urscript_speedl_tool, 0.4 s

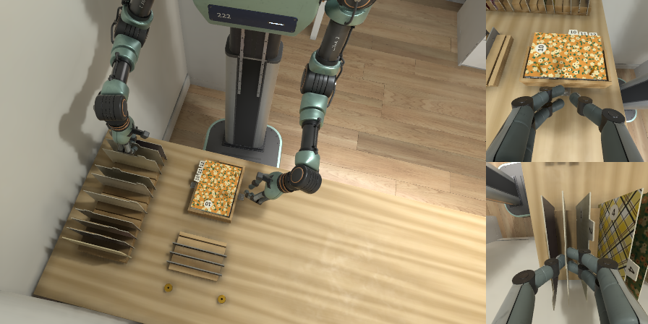R -308 1097 567, 1 100 4, -23 4 -97, 0, tips 0 -8 145, 12 6 146, -12 6 147. L 86 1158 441, -60 79 15, 24 0 97, 7, tips 0 12 145, 12 -12 147, -12 -11 147. Base. Camera 1245, 4 90 42, 100 -5 0

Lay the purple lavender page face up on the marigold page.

speedl(in_tool([0.148, 0.006, -0.107, 0.01, 0.66, 0.00]), a=5) # right
rq_move(255) # right
set_thumb([0.000, 0.023, -0.015]) # right
set_index([0.000, -0.018, -0.011]) # right
set_middle([0.000, -0.018, -0.011]) # right
speedl(in_tool([0.000, 0.000, 0.000, 0.00, 0.00, 0.00]), a=5) # left
rq_move(241) # left
set_thumb([0.000, 0.000, 0.000]) # left
set_index([0.000, 0.000, 0.000]) # left
set_middle([0.000, 0.000, 0.000]) # left
set_base([0.000, 0.000, 0.000])
